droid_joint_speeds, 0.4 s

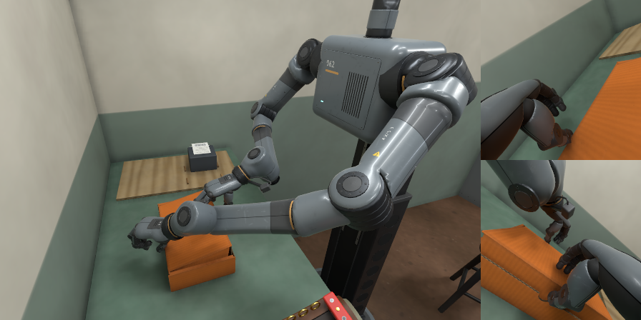R joints 22 35 -71 106 -25 -69 89, 503 -35 954, 32 0 -95, 95 0 32, 43, tips 17 17 124, 26 76 124, 6 78 124, -13 40 66. L joints 49 29 -76 65 23 -14 53, 689 9 930, 19 -22 -96, -82 50 -28, 35, tips 17 -21 124, 26 -72 125, 6 -73 125, -13 -40 67. Torso joints 827. Base. Camera 642 586 1495, -31 -82 -48, -94 34 2

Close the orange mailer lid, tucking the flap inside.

[0.07, -0.06, 0.14, 0.05, 0.76, -0.16, -0.38, 0.65, 0.000, -0.002, 0.000, 0.000, 0.000, 0.000, 0.000, -0.001, 0.001, 0.000, 0.000, -0.006, 0.00, 0.01, 0.00, 0.01, -0.01, 0.00, 0.00, 0.59, 0.000, 0.004, 0.001, 0.000, 0.000, 0.000, 0.000, 0.000, 0.000, 0.000, 0.000, 0.000, 0.000, 0.000, 0.000, 0.000]
